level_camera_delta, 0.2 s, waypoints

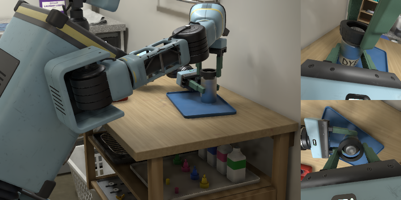R 194 433 1703, 0 100 0, 84 0 -54, 65. L 196 491 1701, 55 20 -81, -83 -1 -56, 55. Base. Camera 543, -1 30 95, 100 2 0

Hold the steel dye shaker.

R500510499500500500490 L500500500501500500490 B500500500
